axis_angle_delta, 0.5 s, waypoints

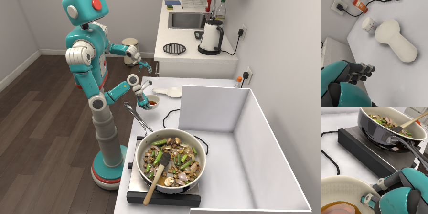R 338 -152 137, 45 15 -88, 16 -98 -9, 0, tips 11 27 82, 14 34 83, 2 33 82, -8 29 80, -17 30 72. L 269 222 115, 0 0 -100, -100 0 0, 63, tips 10 8 81, 14 -69 82, 3 -70 83, -8 -70 80, -19 -69 68. Camera 424 -909 813, -3 75 -66, 100 5 1

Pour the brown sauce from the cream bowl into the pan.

right position: 0.1 0.0 1.1; rotation: 0.69 0.09 0.72 0.3; thumb: 0.5 3.5 -3.0; index: -0.5 -2.8 -2.0; middle: 0.2 -1.4 -0.9; ring: 0.0 0.0 0.0; little: 0.0 0.0 0.0
left position: 0.0 0.0 0.0; rotation: 0.43 -0.90 0.04 0.1
